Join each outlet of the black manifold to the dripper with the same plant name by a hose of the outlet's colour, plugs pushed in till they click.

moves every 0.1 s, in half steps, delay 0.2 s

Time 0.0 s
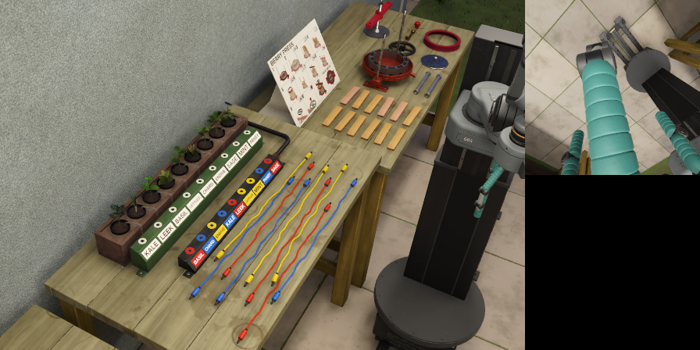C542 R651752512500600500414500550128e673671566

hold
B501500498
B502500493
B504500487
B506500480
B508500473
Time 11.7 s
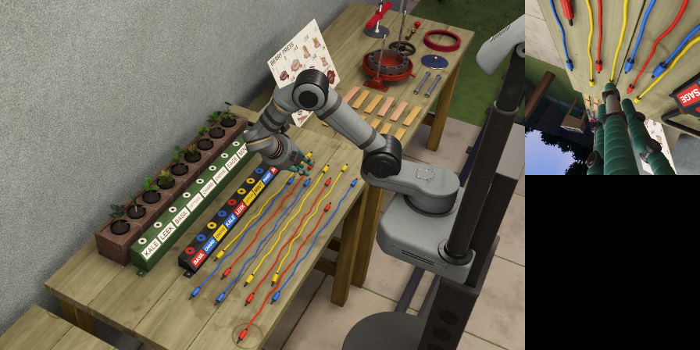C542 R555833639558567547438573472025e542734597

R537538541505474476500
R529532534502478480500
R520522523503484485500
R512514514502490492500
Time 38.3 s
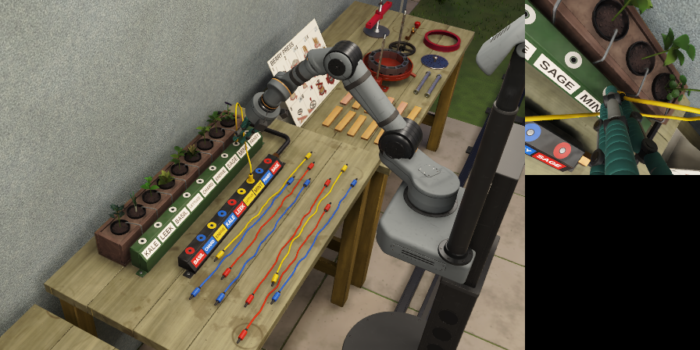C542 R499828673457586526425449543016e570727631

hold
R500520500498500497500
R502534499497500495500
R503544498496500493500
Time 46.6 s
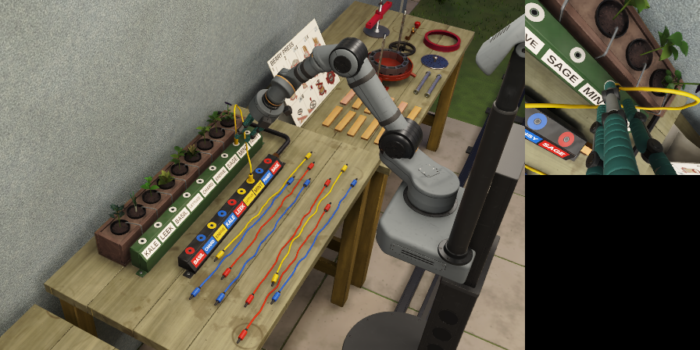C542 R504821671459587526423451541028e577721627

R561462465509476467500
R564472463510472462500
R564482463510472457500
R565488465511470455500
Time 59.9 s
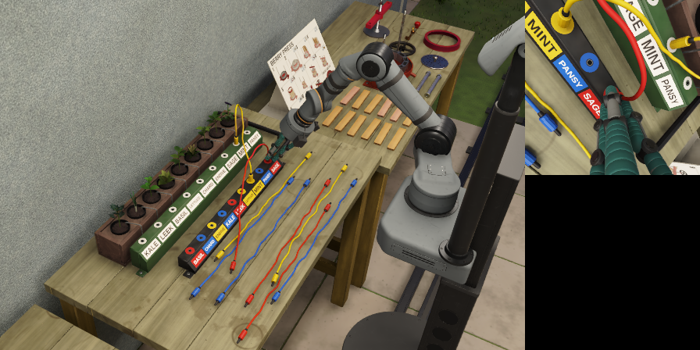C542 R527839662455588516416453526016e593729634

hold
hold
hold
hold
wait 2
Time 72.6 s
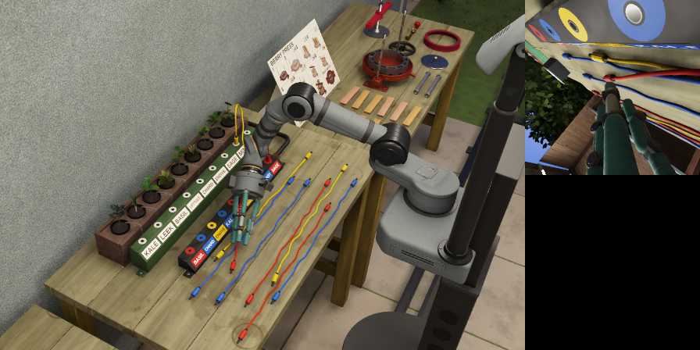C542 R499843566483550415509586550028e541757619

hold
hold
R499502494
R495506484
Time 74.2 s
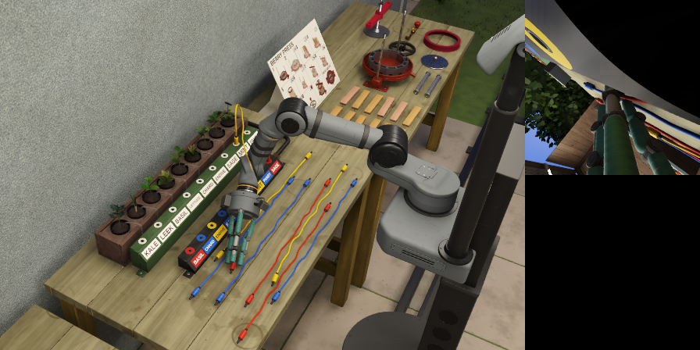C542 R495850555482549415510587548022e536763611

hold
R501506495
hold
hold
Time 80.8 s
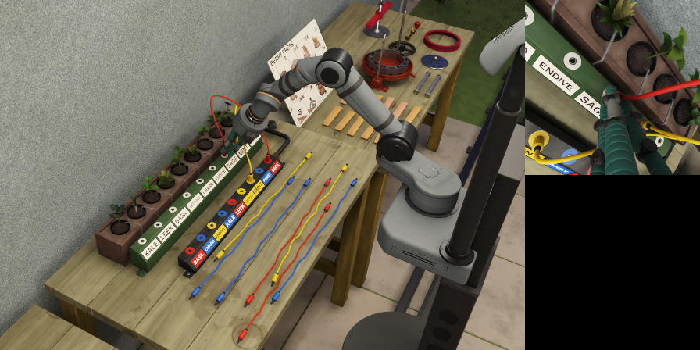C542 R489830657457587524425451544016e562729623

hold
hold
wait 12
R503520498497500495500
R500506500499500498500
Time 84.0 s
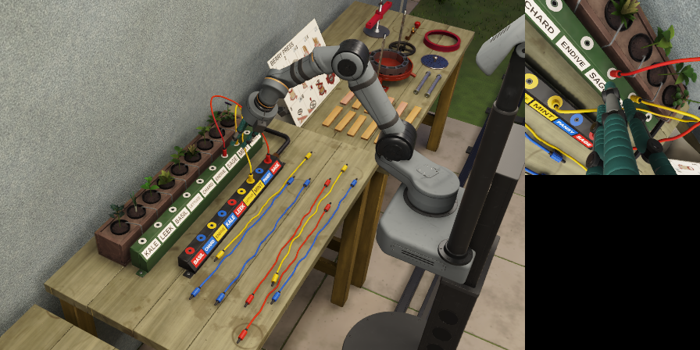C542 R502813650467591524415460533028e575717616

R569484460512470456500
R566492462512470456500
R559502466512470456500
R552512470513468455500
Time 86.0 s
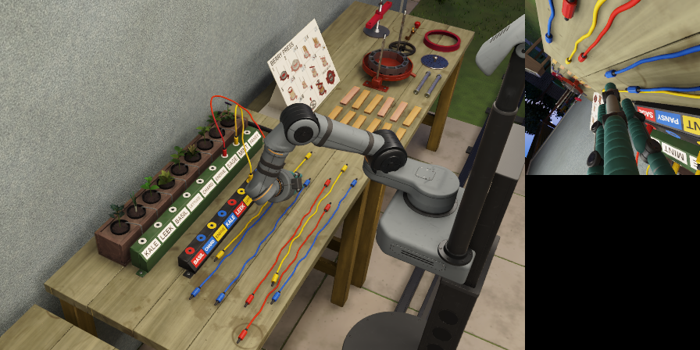C542 R547841630543552574471585457025e537748578

R505508501498496497500
hold
R500500500500500500500
hold
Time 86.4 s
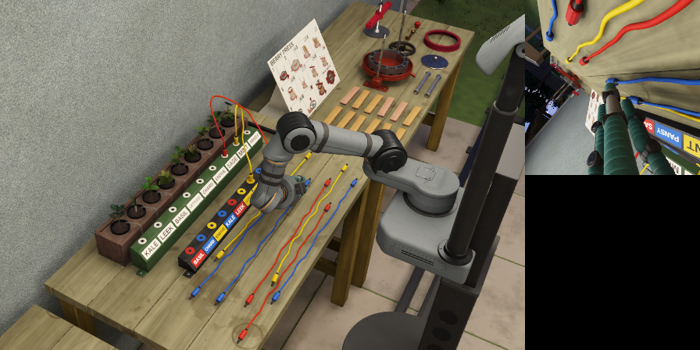C542 R549844630542550575476587456025e536751577

R499500503
R502502508
R509506516
R515512526
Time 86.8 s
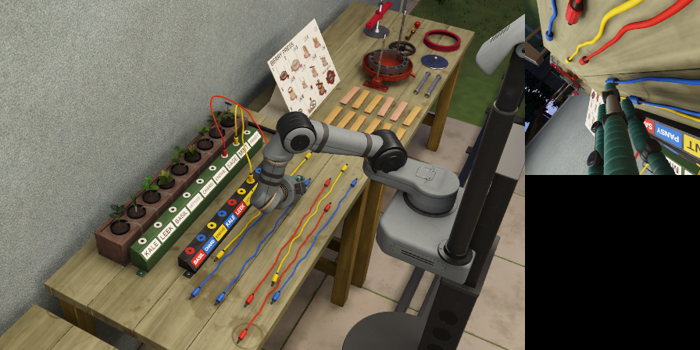C542 R549844631543550575475587456025e536751578

R517514534502502499500
R518516536
R515518530
R512518521
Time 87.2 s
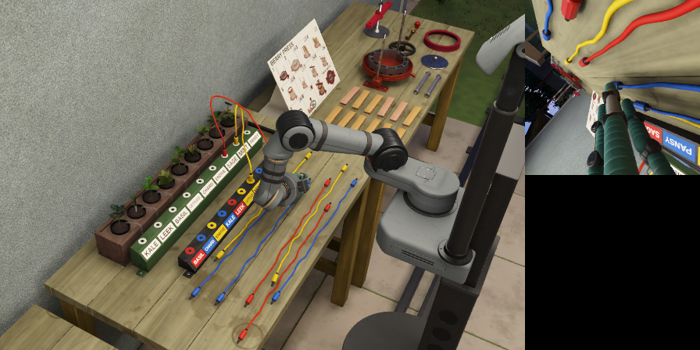C542 R553847638544549575475587458025e535754583

R507518512
R503514505
R502510503500500500481
R502510503
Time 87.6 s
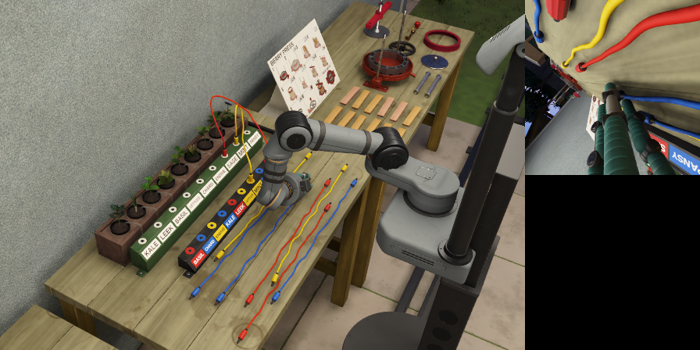C542 R555850641544549576476587458025e535757586

hold
R499510505
hold
hold
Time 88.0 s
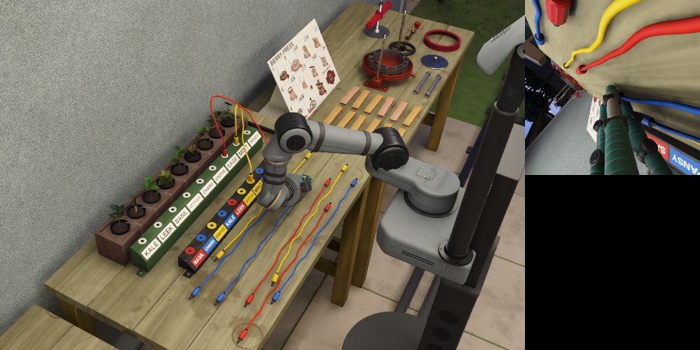C542 R555851640544548575476587458017e534757586

hold
hold
hold
hold
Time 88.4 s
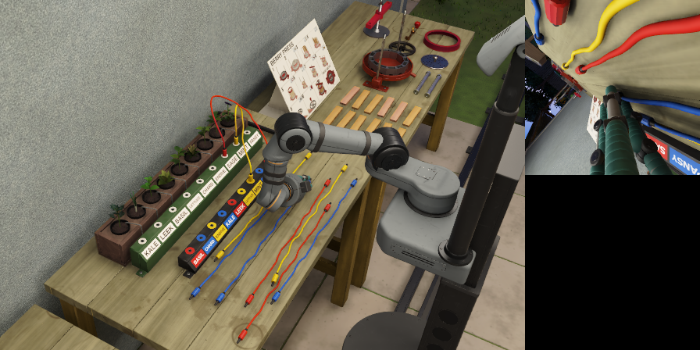C542 R555851641544548575476587458016e534757586

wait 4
R499500505499500503500
R497492506499502505500
R497478506498506508500
R494466501498510513500
R488458500498516520500e533446525
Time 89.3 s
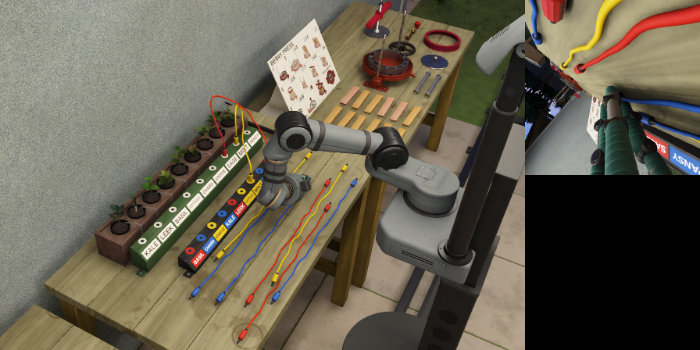C542 R555850642544550575473586458016e536754587

R480456502496522525500
R477458504494526534500
R472462504494530538500
R469466502494532538500
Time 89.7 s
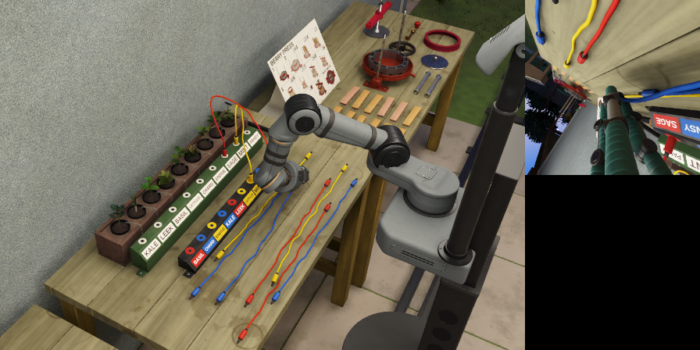C542 R551840642544560567453579460016e544740594

R467468503493532539500
R468470505494532541500
R468468505495534542500
R470468504495534542500
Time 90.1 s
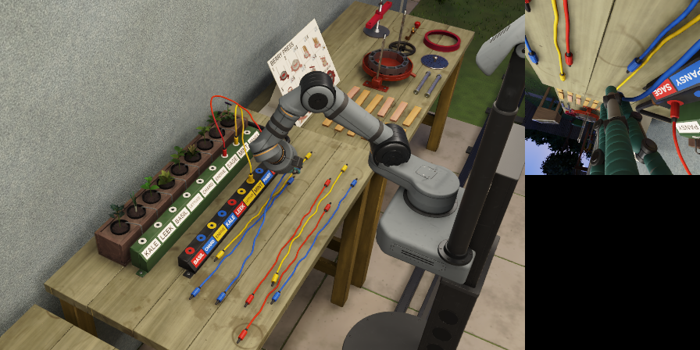C542 R544833642537576554423558472016e554729602

R472470504494532541500
R474472503492532542500
R473474502492532542500
R474478503494532541500
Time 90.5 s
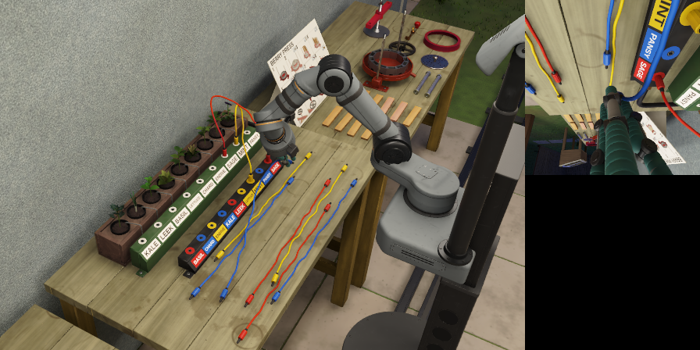C542 R538826643523588542405529493016e566721607

R474484503494532541500
R474490503492532542500
R472494504492532542500
R472498504492532542500
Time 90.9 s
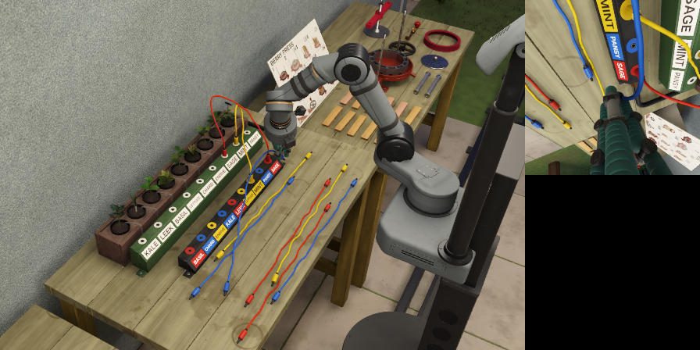C542 R532822644504594534401498517016e576716610

R472504507493532543500
R472508507494532541500
R473512506494530538500
R474520503496526533500
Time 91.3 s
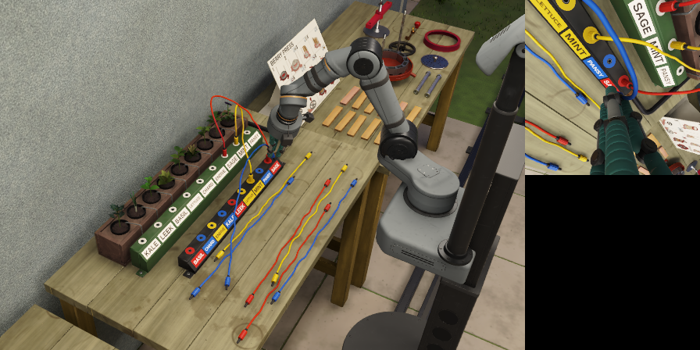C542 R526822645481593531414469541016e583714613

R479528503494520526500
R481532504494514517500
R484532505497508511500
R489526504499504505500
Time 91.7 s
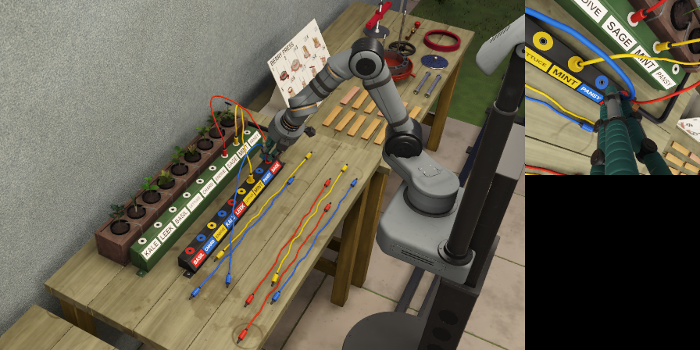C542 R521827646467588533431453556016e582717615

R494518501499502503500
R498510501
hold
hold
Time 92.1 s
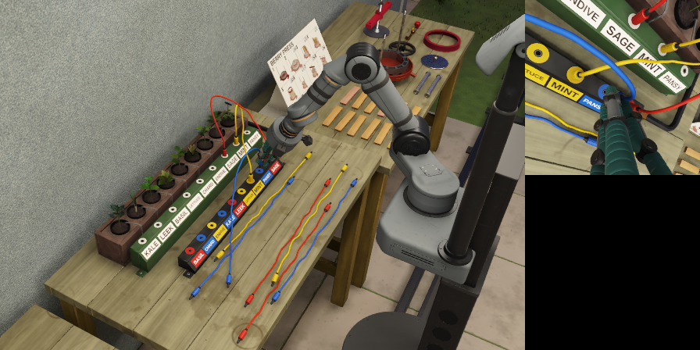C542 R518832647465588533435452558016e581721617

hold
hold
hold
hold
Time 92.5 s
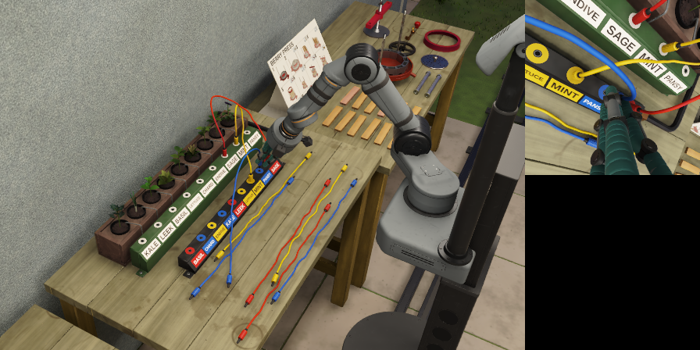C542 R519832647464587533435452558016e581721617

hold
hold
hold
R499506503
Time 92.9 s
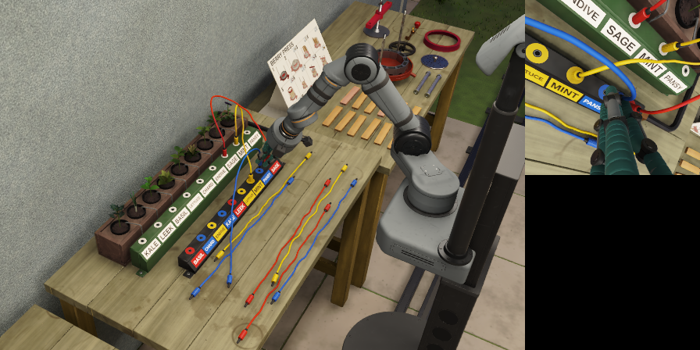C542 R519832647465587533435452558016e581721617

R500514504501500502500
R499514503
R500512500
R500514500499500498500
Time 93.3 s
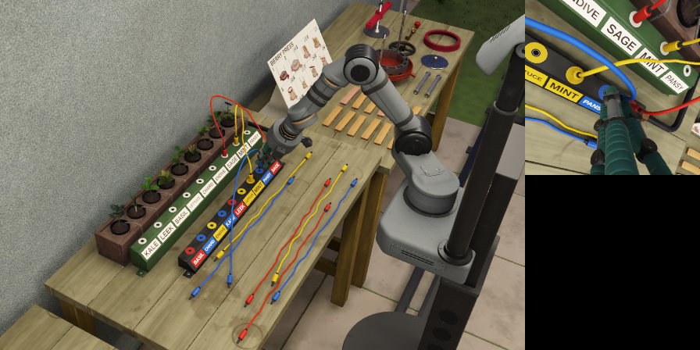C542 R519834648464587533435451558016e580723617

R500518500
R500520500499500498500
R504524502498500497500
R504536502
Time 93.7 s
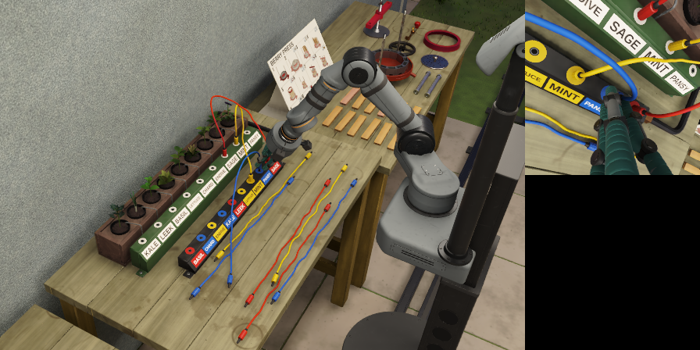C542 R518837648464587534435451558016e579725617

R504540502496500493500
R505538501
hold
hold
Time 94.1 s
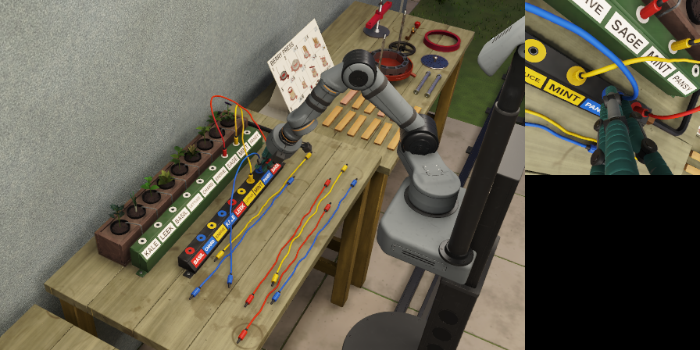C542 R518838648464587534435451558016e578727618

hold
hold
hold
hold
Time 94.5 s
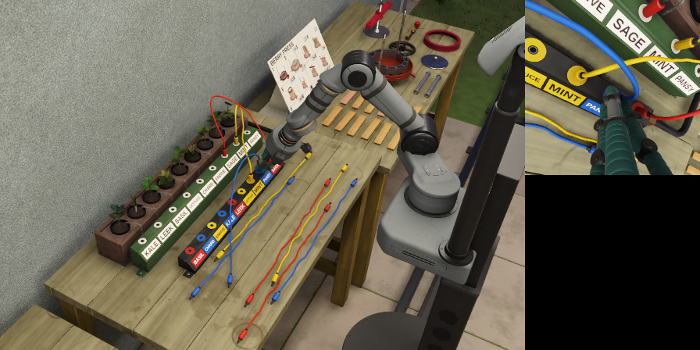C542 R518839648464587533435451558016e578727618

hold
hold
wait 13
R510524501497500495500
R513520502
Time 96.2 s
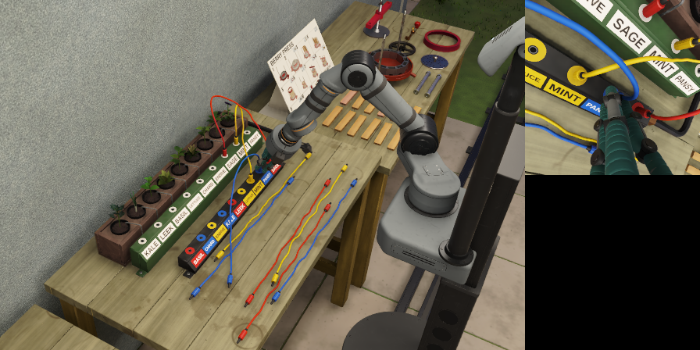C542 R518839648464587533435451558016e578727618

R508520507
R505522509
R500524504
R498524501
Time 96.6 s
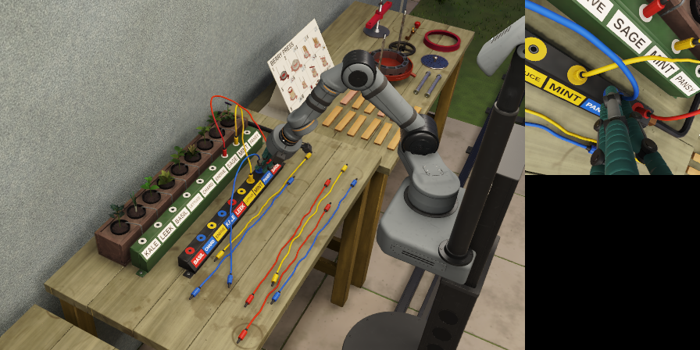C542 R518839648464587532434451558016e579727618

R502524496
R506524494
R509526499496500493500
R511526503
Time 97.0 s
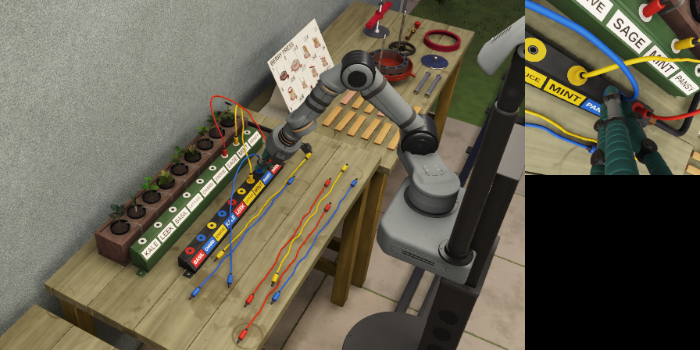C542 R518839648464587534435451558016e579727618

R508528502
R506528503
R505528501
hold
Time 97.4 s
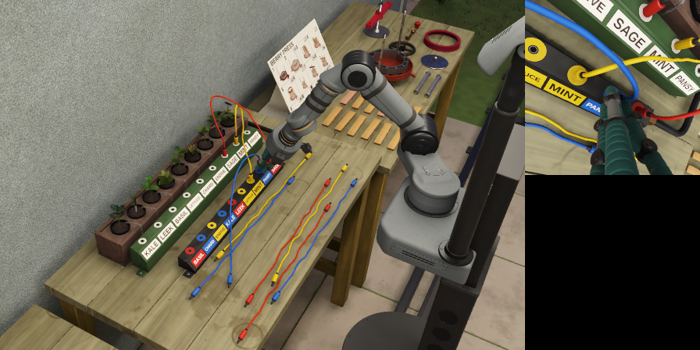C542 R518839648464587533435451558016e578727618

hold
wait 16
R509530504
R513532506
R508536509
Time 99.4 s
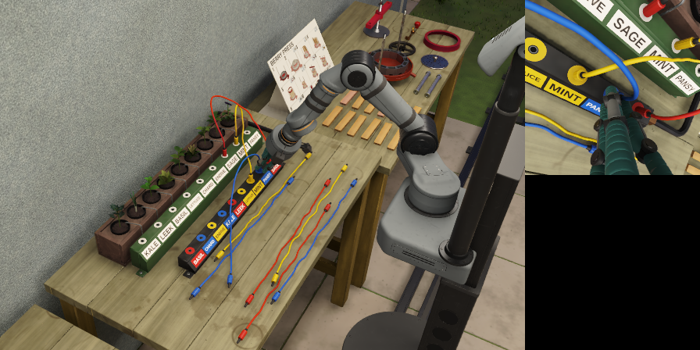C542 R518839648465587533435451558016e578727618

R503538510
R500540504495502491500
R499540498
R504540495
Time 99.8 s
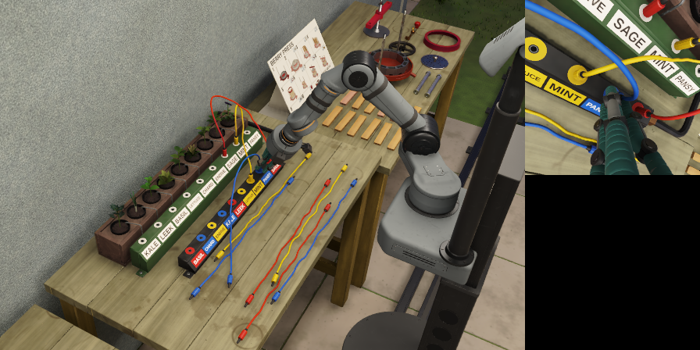C542 R518839648464587533435451558016e578728618

R509542495495500491500
R512544500
R512544505
R509546504
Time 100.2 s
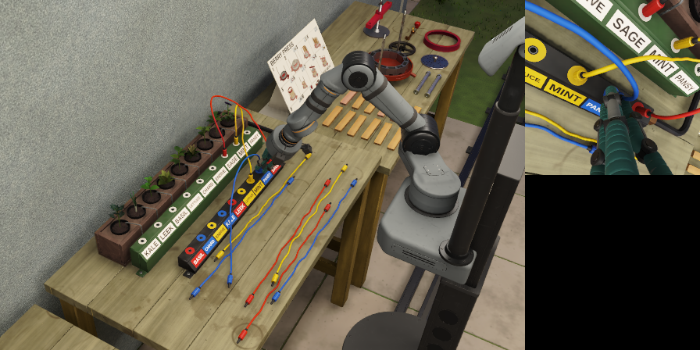C542 R518839648464587534435450558016e579728618

R506546503493500488500
hold
hold
hold
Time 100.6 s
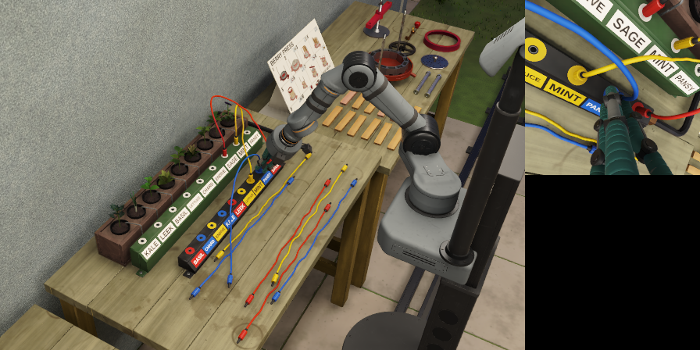C542 R518839648464587533435451558016e578728618

hold
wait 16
R509540499495500491500
R512536497496500493500
R513538502
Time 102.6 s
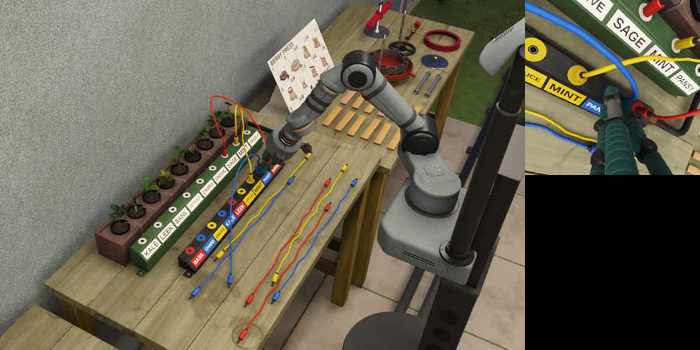C542 R518839648464587533435451558016e578728618

R512540509495500491500
R506542510494500490500
R500542507
R498544501
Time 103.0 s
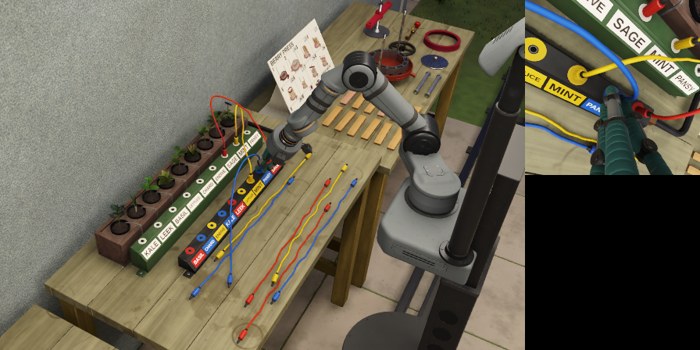C542 R518839648464587533435451558016e578728618

R501544497
R505546497
R509548499494500490500
R508548502
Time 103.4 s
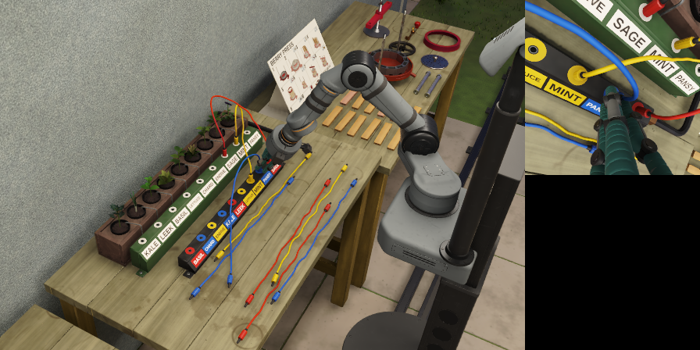C542 R518839648464587534435451558016e578728618

hold
R506548503
hold
hold
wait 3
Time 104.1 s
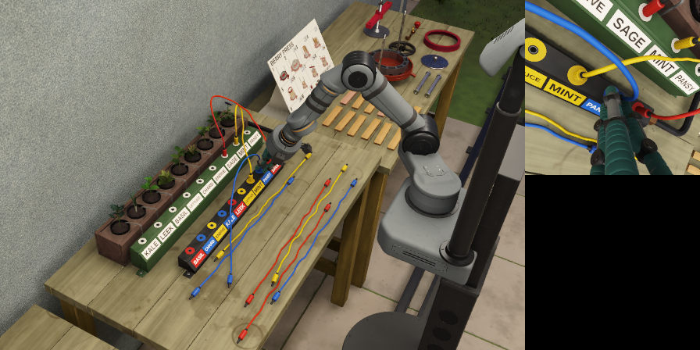C542 R518839648464587533435451558016e578728618

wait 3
R504526502497500495500
R501508502500500500500
R501502502
R501500502500500500512
R500498500
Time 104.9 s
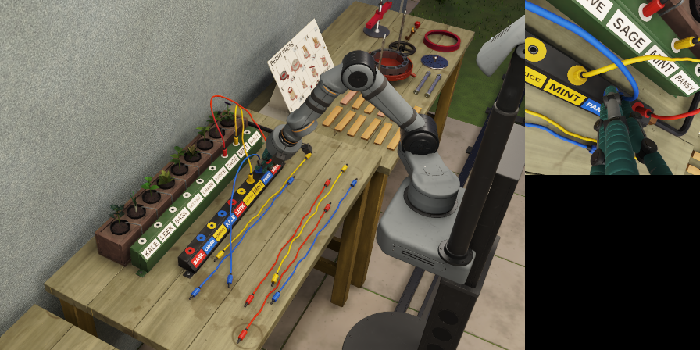C542 R518839648464587534435451558016e579727618

R502496499
R503492498
R504488495499500498500
R507478492
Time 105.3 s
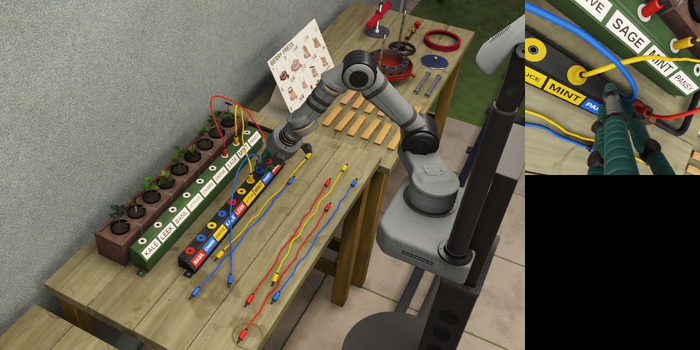C542 R519838648464587534435451558028e580726617

R510468490497502499500
R512464489
R512466489497502499500
R509476492
